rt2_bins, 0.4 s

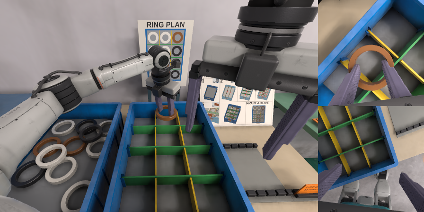R 371 16 1088, 0 0 -100, 0 -100 0, 128. L 610 250 899, 20 -3 -98, -17 -98 0, 48. Base. Camera 148 41 1291, 72 38 -58, 47 -89 0

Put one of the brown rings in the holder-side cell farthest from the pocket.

0 128 128 128 128 128 128 0 169 72 114 129 127 128 154 128 128 128
